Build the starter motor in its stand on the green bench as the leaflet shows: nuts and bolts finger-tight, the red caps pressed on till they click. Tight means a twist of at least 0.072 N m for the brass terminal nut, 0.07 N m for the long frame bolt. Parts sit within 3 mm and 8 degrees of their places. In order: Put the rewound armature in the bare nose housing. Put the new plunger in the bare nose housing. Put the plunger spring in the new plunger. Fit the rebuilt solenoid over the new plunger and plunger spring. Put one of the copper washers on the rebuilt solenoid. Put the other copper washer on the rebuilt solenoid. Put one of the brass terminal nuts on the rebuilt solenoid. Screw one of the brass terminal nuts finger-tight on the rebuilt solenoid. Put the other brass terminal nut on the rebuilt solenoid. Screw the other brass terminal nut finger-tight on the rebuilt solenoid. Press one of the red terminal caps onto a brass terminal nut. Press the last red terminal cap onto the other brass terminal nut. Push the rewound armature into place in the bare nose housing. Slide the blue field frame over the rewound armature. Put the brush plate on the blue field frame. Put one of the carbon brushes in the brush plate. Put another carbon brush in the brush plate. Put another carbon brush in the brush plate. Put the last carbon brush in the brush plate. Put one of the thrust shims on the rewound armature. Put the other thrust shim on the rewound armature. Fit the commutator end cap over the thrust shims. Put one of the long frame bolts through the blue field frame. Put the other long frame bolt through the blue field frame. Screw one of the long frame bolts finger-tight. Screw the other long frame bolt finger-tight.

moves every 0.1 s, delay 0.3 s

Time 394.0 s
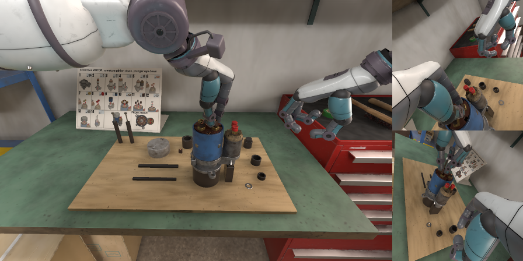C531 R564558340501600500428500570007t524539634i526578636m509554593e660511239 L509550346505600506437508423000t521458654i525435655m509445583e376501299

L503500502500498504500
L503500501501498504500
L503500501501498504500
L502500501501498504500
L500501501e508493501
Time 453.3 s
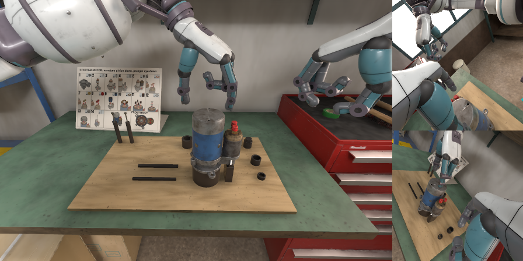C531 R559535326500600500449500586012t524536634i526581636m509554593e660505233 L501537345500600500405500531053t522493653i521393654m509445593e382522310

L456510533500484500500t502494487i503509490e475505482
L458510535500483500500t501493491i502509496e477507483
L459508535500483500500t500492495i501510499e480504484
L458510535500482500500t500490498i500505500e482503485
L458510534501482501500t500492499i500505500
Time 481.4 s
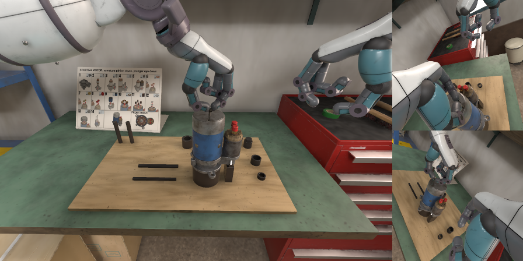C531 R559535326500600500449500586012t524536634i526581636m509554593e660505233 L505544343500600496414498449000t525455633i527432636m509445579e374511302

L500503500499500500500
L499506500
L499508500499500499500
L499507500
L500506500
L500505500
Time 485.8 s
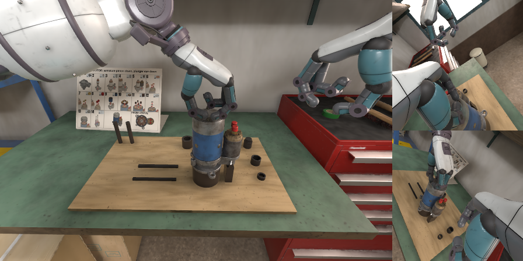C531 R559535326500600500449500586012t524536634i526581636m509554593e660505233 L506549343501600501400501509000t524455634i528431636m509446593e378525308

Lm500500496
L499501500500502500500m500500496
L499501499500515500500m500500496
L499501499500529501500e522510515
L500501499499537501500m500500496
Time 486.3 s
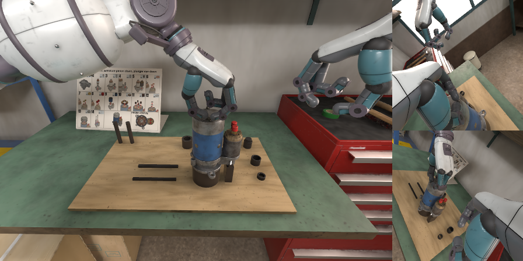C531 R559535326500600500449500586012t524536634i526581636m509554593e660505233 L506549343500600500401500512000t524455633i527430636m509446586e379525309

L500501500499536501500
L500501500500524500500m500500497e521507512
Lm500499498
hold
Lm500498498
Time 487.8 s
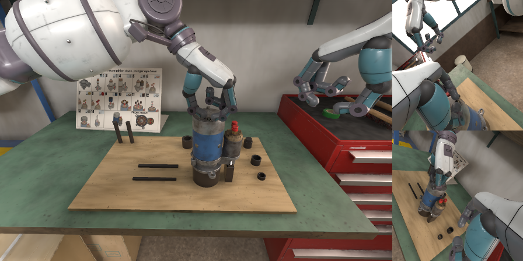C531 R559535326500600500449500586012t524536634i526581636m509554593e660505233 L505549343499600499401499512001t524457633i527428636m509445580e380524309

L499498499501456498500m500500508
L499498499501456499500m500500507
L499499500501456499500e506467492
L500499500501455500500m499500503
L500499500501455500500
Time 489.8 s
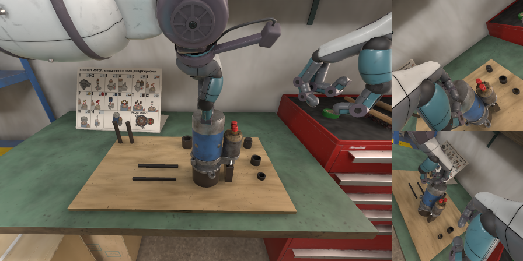C531 R559535326500600500449500586012t524536634i526581636m509554593e660505233 L504549342500600500487500401000t524455634i527430636m508446593e384497304

L500501500499540500500t501494497i501505496m501500496e476527494
L501501500500543499500t501494497i501507496
L501500500500544499500m500500496
L501501500499544499500m500500496
L502501499499544500500i502508496m500500496e503527510
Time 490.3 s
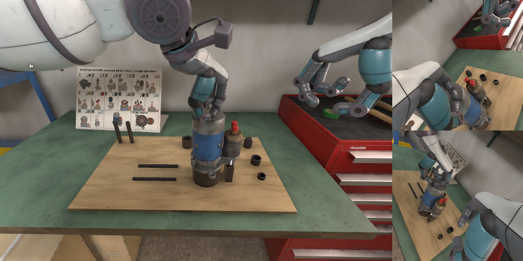C531 R559535326500600500449500586012t524536634i526581636m509554593e660505233 L505549343499600500433499426000t524454633i527430636m509446589e374509302

L502501499499544500500m500500496
L502501499499544500500m500500496
L501501499499544500500
L501501499499544501500t501494498m500500497e529521522
L500502498499544501500
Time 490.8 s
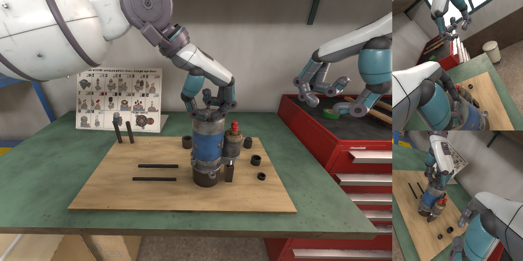C531 R559535326500600500449500586012t524536634i526581636m509554593e660505233 L505549343499600501400500494000t524454633i528431636m509446583e376524307

L500502499499542501500m500499498e536511521
L499502499499527501500
L499501500500511501500
hold
hold
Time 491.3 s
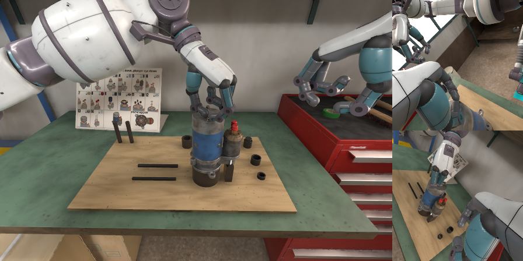C531 R559535326500600500449500586012t524536634i526581636m509554593e660505233 L506549342501600500419501559000t524455633i528431636m509445579e391531317

L499501500500497502500t501495498i501506497
L499501500500492501500t500498499i500502499
L498501500500481501500t500501500i500499500
L498501500500469500500e472491484
L498500500500461500500t500502500i500499500
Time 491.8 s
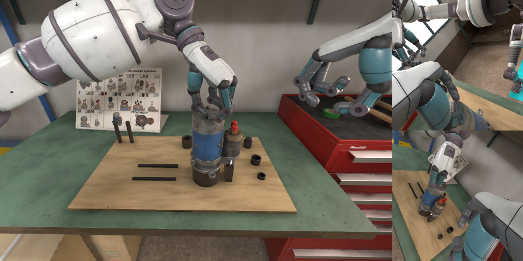C531 R559535326500600500449500586012t524536634i526581636m509554593e660505233 L506549342500600500418500557000t524455633i528431636m509445579e391531317

L498499500501457499500i500499500e465481476
L499499500501455499500t500504500i499497500
L499499500501455499500i499494500m500501504e474473477
L499500500501455499500i499494499m500500507
L498499500501455499500i499497499m500500507e489468483
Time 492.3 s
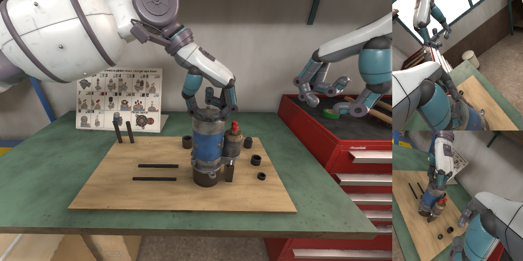C531 R559535326500600500449500586012t524536634i526581636m509554593e660505233 L505549343498600500400498496000t524457633i528428636m509445579e377524308

L498499499501455499500m500500508
L499498499502456499500i500501500m500501506e505467492
L500499499502456499500m500500505
L500499500501455499500e522467502
L499499500501455500500
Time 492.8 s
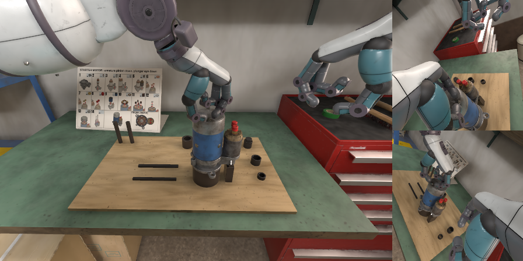C531 R559535326500600500449500586012t524536634i526581636m509554593e660505233 L505549342499600499431498427005t524460633i526423635m509446590e374509301

L500499500502458501500e534466507
L500499500502472501500
hold
hold
hold
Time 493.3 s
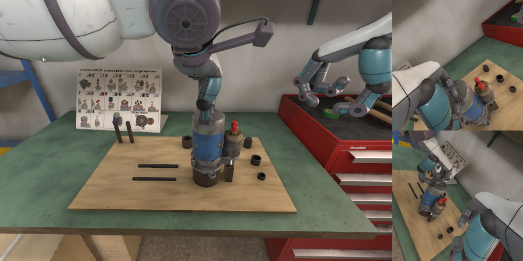C531 R559535326500600500449500586012t524536634i526581636m509554593e660505233 L504549342500600500493500400004t524460633i527424635m509445593e386495303

hold
L501500500500501500500t501498500i500501500
L501500500500503500500t500495500i500505500
L500500500500506500500
L499500500500511500500t500496500i500505500
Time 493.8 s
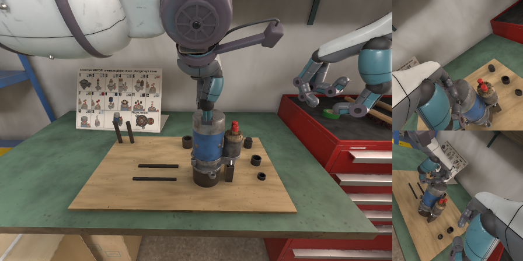C531 R559535326500600500449500586012t524536634i526581636m509554593e660505233 L504549342500600500495500400004t524459633i527424635m509445593e387494303

L500500500500518500500t500497500i500505500
L500500501500526500500t500497500i500505500
L500500501500534500500t500501500i500501500e475523493
L500501501499540500500t501498498i501502498m500500499
L501501500499543499500t501495497i501505497m500501496
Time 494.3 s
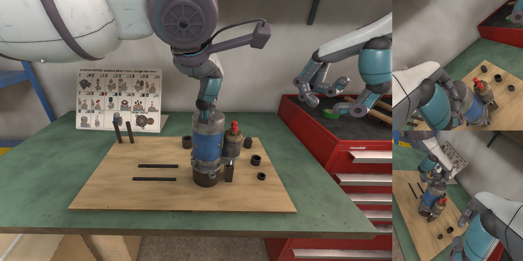C531 R559535326500600500449500586012t524536634i526581636m509554593e660505233 L504549342499600500470500405000t524455634i527431636m509445593e381499302

L501501500499544499500t501494497i501507496e485532501
L501501500500544499500m500500496
L501501500500544500500t501494497m500500496
L501501500499544500500m500500496e509529515
L502502500498544500500m500500496
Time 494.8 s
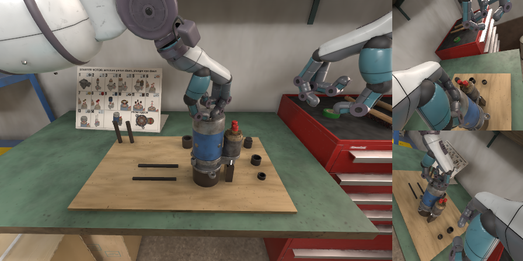C531 R559535326500600500449500586012t524536634i526581636m509554593e660505233 L505549342499600501414499450000t524454633i527430636m509446588e373513302

L501502500499544500500m500500496
L501502499499544500500e530521523
L501502499499544501500m500500496
L500502499499541501500
L500502499499527501500e525507514
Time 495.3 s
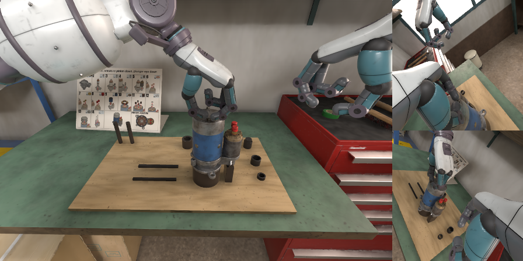C531 R559535326500600500449500586012t524536634i526581636m509554593e660505233 L505549343500600501403500525000t524454633i527430636m509446582e382527311

Lm500498499
L499501500500502502500
hold
hold
L499501500500497500500t501495498i501505498
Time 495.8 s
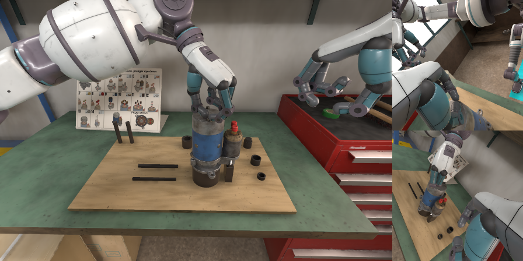C531 R559535326500600500449500586012t524536634i526581636m509554593e660505233 L506549343500600500420500560000t524455633i527430635m509444579e391530317

L499501500500493500500t500498499i500502499
L499501500500481500500t500501500i500499500
L499501500500469500500e473489484
L498500500500461500500t500502500i500498500
L498499500500458499500t500502500
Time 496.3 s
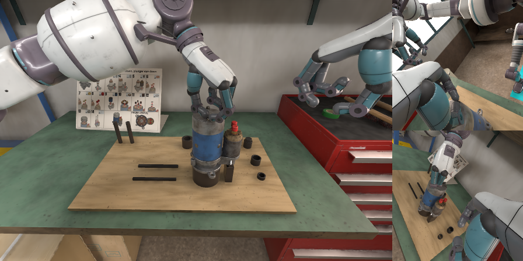C531 R559535326500600500449500586012t524536634i526581636m509554593e660505233 L506549342499600500414499551000t524455633i527430635m509444579e389530316

L499500499500456499500t500504500i499497500e470477476
L499499500501455499500i499495500m500501501
L499498499501456499500m500501505
L499498499501456498500i500498500m500502509
L499499499501456499500m500502509e496468487
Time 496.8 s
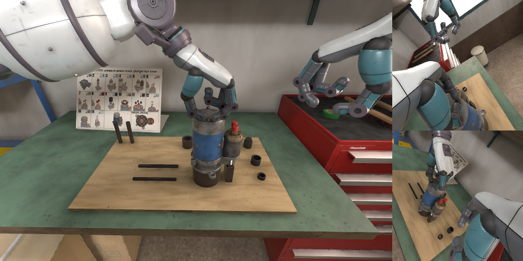C531 R559535326500600500449500586012t524536634i526581636m509554593e660505233 L505549343498600499402498480003t524459633i527426635m509444579e375519305

L499499500502455499500m500500507
L500499499502455500500m500499505e515464497
L500500499501456500500t501500500
L500499499501456500500
L500499500501458500500e533483514
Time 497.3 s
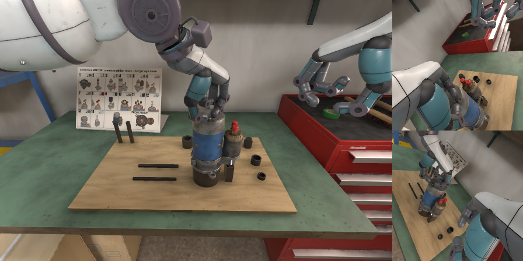C531 R559535326500600500449500586012t524536634i526581636m509554593e660505233 L504549343500600499444499417004t523460633i527424635m509446591e375504300

L500499500501472501500m500500501
L500500500501488501500e513500508
hold
hold
hold
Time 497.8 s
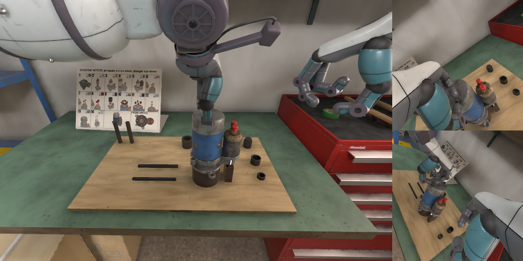C531 R559535326500600500449500586012t524536634i526581636m509554593e660505233 L504549342500600500495500400004t524460633i527424635m509445593e386497304

hold
L501500500500501500500t500497500i500503500
L500500500500503500500t500495500i501505500
L499500500500507500500
L499500501500511500500t500496500i501505500
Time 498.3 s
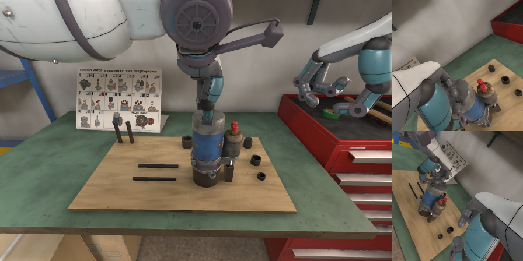C531 R559535326500600500449500586012t524536634i526581636m509554593e660505233 L504549342500600500495500400004t524459633i527425635m509445593e386497305

L500500501500518500500t500497500i500505500
L501500501500526500500t500502500i500505500e481516494
L500501501500534500500t500500499i500501499
L500501500500540500500t501497498i501503497m500500498
L500501500499543500500t501494497i501505496m500501496
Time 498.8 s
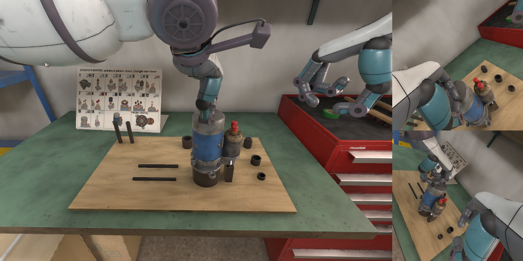C531 R559535326500600500449500586012t524536634i526581636m509554593e660505233 L504549343499600500470500405000t524455634i527431636m509445593e381502303

L501501500499544500500t500494497i501507496e486529500
L502501500499544499500m500500496
L502501499499544499500m500500496
L502501499499544500500m500500496
L502501499499544500500t501495498m500500496e517525517
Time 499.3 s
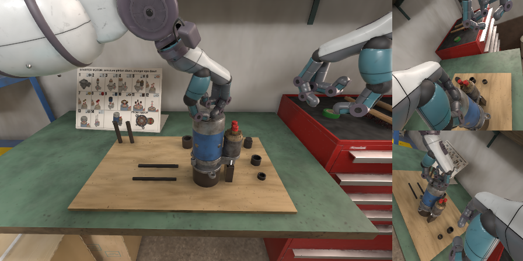C531 R559535326500600500449500586012t524536634i526581636m509554593e660505233 L505549343499600501414499450000t524454632i527430636m509446589e373516303

L501501499499544500500m500500496
L501501499499544501500
L500501499499544501500m500500496e535517523
L500502499499542501500
L500501499499527501500
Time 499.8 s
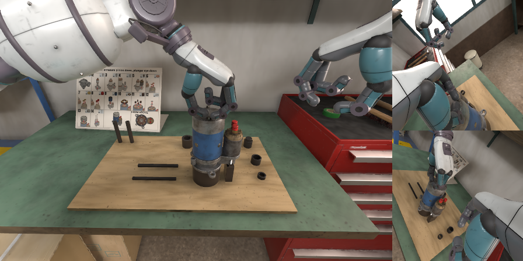C531 R559534326500600500449500586012t524536634i526581636m509554593e660505233 L506548342500600501403500525000t524454632i527430636m509446582e382528312

Lm500498499
L499501499500501501500
L498501499500500501500
hold
hold
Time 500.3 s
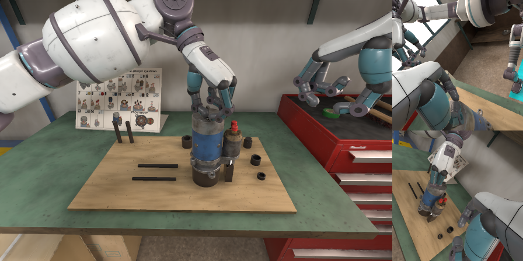C531 R559535326500600500449500586012t524536634i526581636m509554593e660505233 L506549342500600500420500560000t524454633i527430635m509444579e392532318

L499501500500497501500t501496498i501505497e497495498
L499501500500493500500t500499499i500502499
L498501500501481500500t500501500i500499500
L498501500501469500500e472490484
L498500500500460500500t500501500i500498500
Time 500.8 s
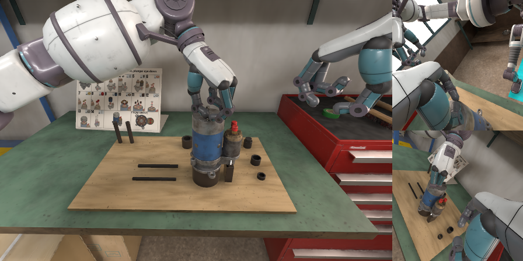C531 R559535326500600500449500586012t524536634i526581636m509554593e660505233 L506549342500600500418500557000t524455633i527430635m509444579e391532317

L498499500500457499500t500502500
L499499500501456499500t500504500i499497500e470478477
L499499500501455499500i499496500
L499498500501455498500t500502500
L499499500501455498500i500498500m500501506e488470483
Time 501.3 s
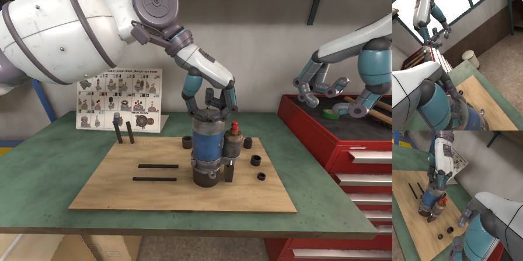C531 R559535326500600500449500586012t524536634i526581636m509554593e660505233 L505550343498600499400498496001t523457633i527428635m509444579e378525308

L498499500502456499500m500502509
L499499499502456499500t501500501m500502509
L500498499501455499500m500500507e514467498
L500499499501455500500m499500505
L500498500501455500500
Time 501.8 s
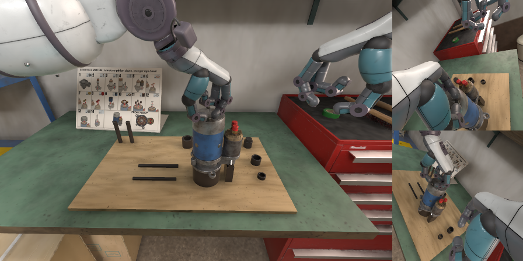C531 R559535326500600500449500586012t524536634i526581636m509554593e660505233 L504549343499600499431499428003t523459633i527424635m509446587e374510301

L500499499502458500500m500500502e533468507
L500499500502472501500
hold
hold
hold
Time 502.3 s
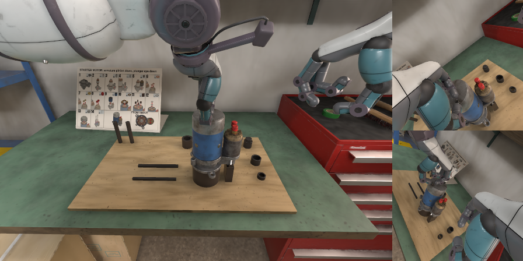C531 R559535326500600500449500586012t524536634i526581636m509554593e660505233 L504549342501600500494500400003t524459634i527424635m509446593e385496303

hold
hold
L501500500500501500500t500496500i500504500
L500500500500503500500t500495500i500505500
L499500500500506500500i501505500
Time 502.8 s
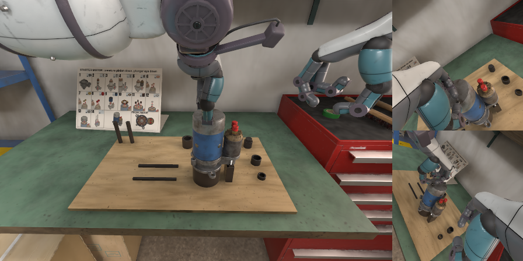C531 R559535326500600500449500586012t524536634i526581636m509554593e660505233 L504549342500600500495500400003t524459634i527424635m509446593e387495304

L499500501500511500500t500496500i501505500
L500500501500518500500t500497500i501505500
L501500501500526500500t500501500i500502500
L500501501499534500500t500498498i500502498m500500499e474523493
L500501501499540500500t501495496i501504496m500500496
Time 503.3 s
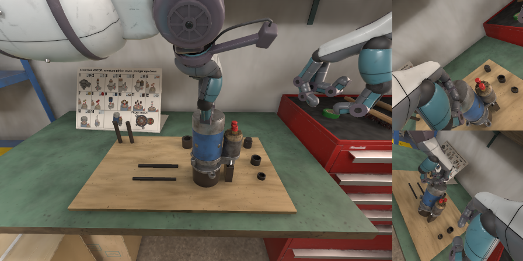C531 R559535326500600500449500586012t524536634i526581636m509554593e660505233 L504549342499600500480500402000t524454634i528431636m509446593e383498303

L500501500499543499500t501493496i501506496
L501501500500544499500m500500496e485531500
L501501500500544499500i501508497m500500496
L502501500499544500500m500500496
L501501500499544500500m500500496
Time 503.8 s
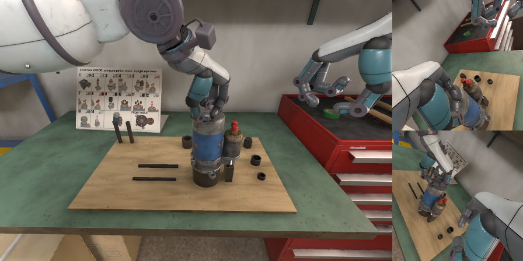C531 R559535326500600500449500586012t524536634i526581636m509554593e660505233 L505549343499600500422499437000t524454633i527430635m509446589e373511301

L501502500499544500500m500500496e518528519
L501502499499544500500
L501502499499545501500m500500496e531519523
L500502499498545501500
L500502499499541501500
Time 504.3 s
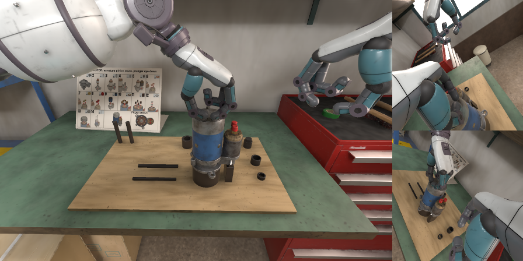C531 R559535326500600500449500586012t524536634i526581636m509554593e660505233 L505549343500600501400500509000t524455633i527431636m509446582e379526309

L500502500499527501500m500499498e525507514
L499502500
hold
hold
L499502500500498501500t501495498i501505497
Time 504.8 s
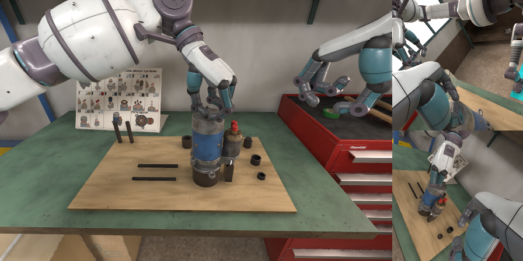C531 R559534326500600500449500586012t524536634i526581636m509554593e660505233 L506548342500600500420500560000t524455633i527431636m509445578e391530317

L499502500500493501500t500498499i500502499
L499502500500481500500t500501500i500499500
L498502500500469500500e472492484
L498500500500461499500t500502500i500498500
L498499500500457499500e468479477
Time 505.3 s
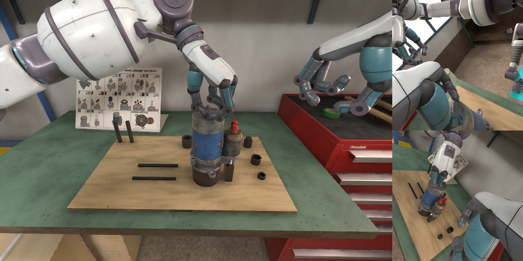C531 R559534326500600500449500586012t524536634i526581636m509554593e660505233 L506548342499600500414499551000t523455633i527431636m509444578e389529316

L499499500501456499500t500504500i499497500
L499499500501456499500i499494500m500501506
L499500499501456498500m500502509e482473480
L499499499501455498500t501501500i500498500m500501511
L498498499501455499500m500500508e497467487
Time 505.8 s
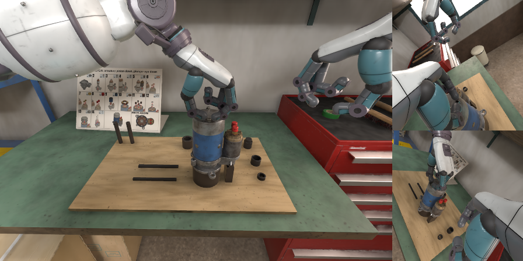C531 R559535326500600500449500586012t524536634i526581636m509554593e660505233 L505550343498600500402498481003t523459633i527426636m509445579e375521306

L499499499501456499500m500499505
L500499499501456499500e514466497
L500500499501455500500m500500502
L500499499501455500500e531464505
L500499499501458501500e534475511
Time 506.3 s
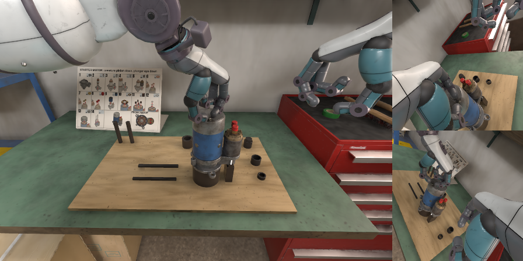C531 R559535326500600500449500586012t524536634i526581636m509554593e660505233 L504549343500600499443499418004t524460633i527424636m509446592e375505301

L500499500502473501500
L500500500501488501500
hold
hold
hold
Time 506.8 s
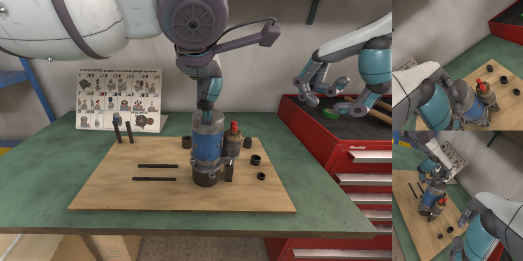C531 R559535326500600500449500586012t524536634i526581636m509554593e660505233 L504549342500600500495500400004t524460633i527424636m509446593e386495304

hold
L501500500
L501500500
hold
hold
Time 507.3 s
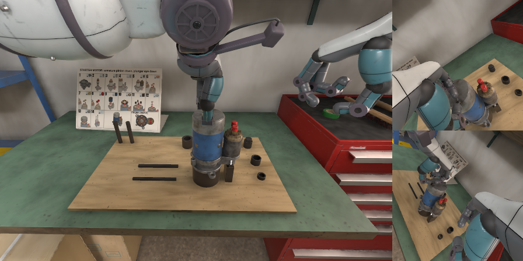C531 R559535326500600500449500586012t524536634i526581636m509554593e660505233 L504549342500600500496500400004t524460633i527424636m509446593e387495304

L500500500500502500500t500498500i500502500
L500500500500503500500t500495500i501505500
L500500500500507500500i501505500
L500500500500511500500t500496500i501505500
L500500501500518500500t500497500i500505500
L500500501500525500500t500497500i500505500
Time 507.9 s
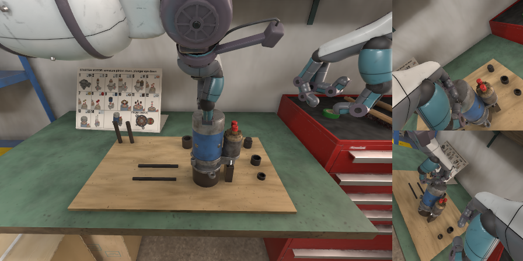C531 R559535326500600500449500586012t524536634i526581636m509554593e660505233 L504549342500600500493500400000t524457633i527427636m509446593e386496304

L500501501500534500500t500500499i500502499m500500499e476524494
L500501501500540500500t500497497i501504496m500500497
L500502501499543500500t501494496i502506495m500501496
L501501500499544499500m500500496e484532500
L501501500499544499500t501493497i501508496m500500496
